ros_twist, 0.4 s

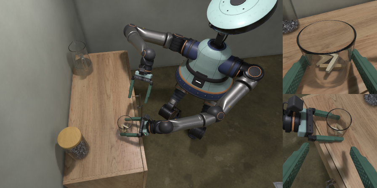R 514 -191 158, 62 17 -76, 26 -97 -1, 80. L 637 -188 36, 38 -85 -37, -91 -41 0, 80. Camera 938 129 917, -49 -34 -80, -59 81 1

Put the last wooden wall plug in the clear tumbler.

right_twist: {linear: {x: 0.000, y: 0.000, z: 0.000}, angular: {x: 0.00, y: 0.00, z: 0.00}}
right_gripper: {position: 0.080}
left_twist: {linear: {x: -0.040, y: 0.088, z: 0.039}, angular: {x: 0.00, y: 0.00, z: 0.00}}
left_gripper: {position: 0.080}
